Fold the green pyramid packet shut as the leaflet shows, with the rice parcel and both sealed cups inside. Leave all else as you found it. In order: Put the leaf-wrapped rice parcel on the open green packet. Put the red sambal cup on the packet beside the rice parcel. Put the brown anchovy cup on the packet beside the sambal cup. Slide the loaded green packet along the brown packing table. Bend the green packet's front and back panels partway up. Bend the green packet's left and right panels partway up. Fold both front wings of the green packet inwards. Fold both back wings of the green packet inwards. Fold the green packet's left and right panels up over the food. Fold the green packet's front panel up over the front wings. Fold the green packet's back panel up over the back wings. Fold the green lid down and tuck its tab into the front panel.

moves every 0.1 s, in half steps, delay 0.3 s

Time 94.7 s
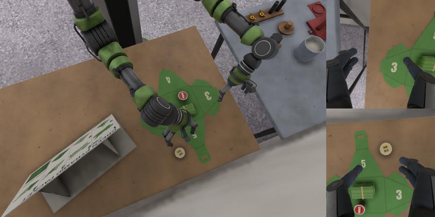C573 R522694276513593466407500464083t500449646i512549646m488550646e449645359 L580695328510597476408500462105t500561645i512440646m488440647e541639419

hold
hold
hold
hold
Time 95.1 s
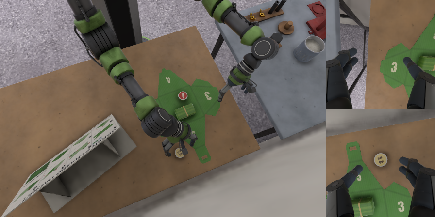C573 R522699270511593465405500469083t500449646i512549646m488550646e450643356 L580695328510597476408500462105t500561645i512440646m488440647e541639419

hold
hold
R499498504
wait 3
R500518497t500504500i500495500m500495500
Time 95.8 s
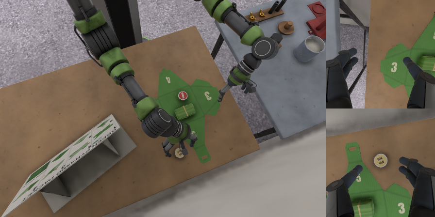C573 R522700270511593465405500469083t500449646i512549646m488550646e450643356 L580695328510597476408500462105t500561645i512440646m488440647e541639419

R501538493t500505500
R502558489i500494500m500495500
R502564489t500505500i500495500m500495500
R502560489t500505500i500495500m500495500
R502550491t500505500i500495500m500495500
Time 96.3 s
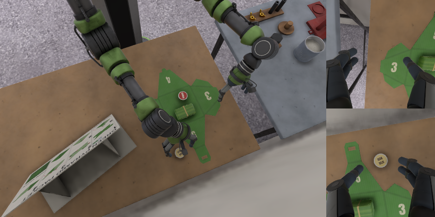C573 R522702270511593465405500469077t500452646i512546646m488547646e450643356 L580695328510597476408500462105t500561645i512440646m488440647e541639419

R501538496t500505500i500495500m500495500
R501526496t500505500i500495500m500495500
R500516500t500505500i500495500m500495500
Rt500505500i500495500m500495500
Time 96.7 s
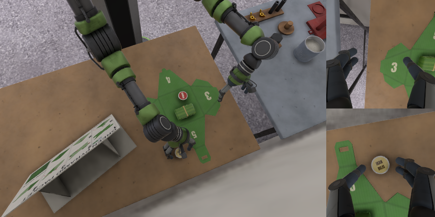C573 R523712268511593465405500469066t500458646i512541646m488541646e452640352 L580695328510597476408500462105t500561645i512440646m488440647e541639419

Rt500505500i500495500m500495500
Rt500505500i500495500
Rt500505500i500495500m500495500
Rt500505500i500495500
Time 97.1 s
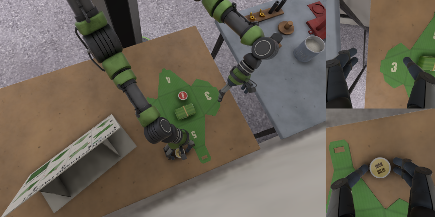C573 R523715267511593464405500469054t500464646i512534646m488536646e453639350 L580695328510597476408500462105t500561645i512440646m488440647e541639419

Rt500505500i500495500m500495500
Rt500505500i500495500
Rt500506500i500495500m500501500
Rt500506500i500495500m500501500
